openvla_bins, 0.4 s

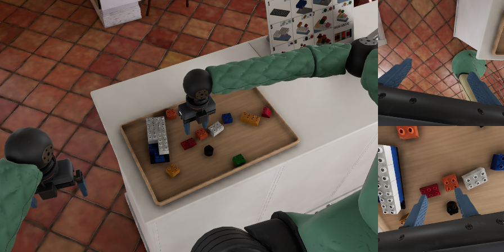R 23 5 1198, -2 60 80, 90 -34 27, 53. L -315 171 872, -1 60 80, 97 -20 16, 110. Base. Camera 1033, 1 -60 -80

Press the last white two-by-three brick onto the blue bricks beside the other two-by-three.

174 115 150 128 104 95 124 128 128 128 128 128 128 255 128 128 128
